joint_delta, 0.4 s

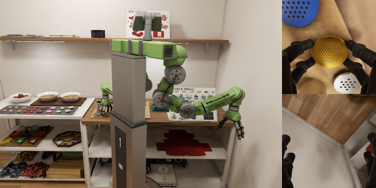R joints 37 -26 80 62 112 157 -15, 378 -423 926, 0 0 -100, 0 100 0, 126, tips 18 -74 147, 18 74 147, -18 74 147, -18 -74 147. L joints 105 -27 58 73 132 131 50, -8 532 808, 0 0 -100, -92 -39 0, 54, tips 19 36 147, 18 -33 147, -18 -32 147, -18 35 147. Torso joints 711. Base. Camera -741 -979 1522, 57 77 -30, 81 -59 1

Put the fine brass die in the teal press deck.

R500500499500500500500500 L499490524502482527482483t500487497i500521494m500521494r500479494 B500500500
